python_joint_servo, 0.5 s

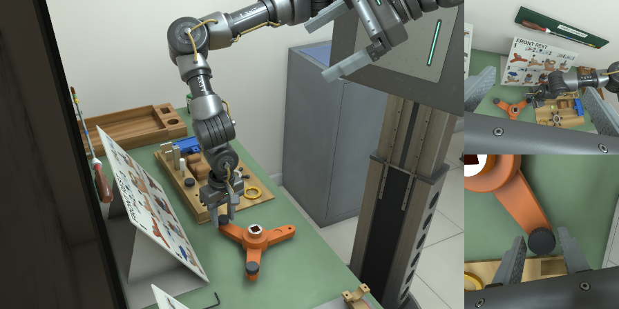R joints 80 26 -124 93 -53 -11 -104, 477 -236 47, 0 -1 -100, 98 -18 0, 41. L joints 113 32 -70 129 -67 -9 -12, 482 26 591, 51 -65 -56, -57 -75 34, 110. Torso joints 920. Base. Camera 1062 406 843, -58 -59 -56, -71 71 -2
right.servo_j([1.399, 0.456, -2.166, 1.625, -0.918, -0.187, -1.811])
right.gripper.move(0.041)
left.servo_j([1.970, 0.557, -1.216, 2.251, -1.167, -0.149, -0.201])
left.gripper.move(0.110)
torso.move(0.920)
base.move(0.000, 0.000, 0.000)

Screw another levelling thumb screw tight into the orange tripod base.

right.servo_j([1.336, 0.491, -2.034, 1.609, -1.014, -0.226, -1.570])
right.gripper.move(0.020)
left.servo_j([1.971, 0.558, -1.215, 2.251, -1.168, -0.147, -0.201])
torso.move(0.919)
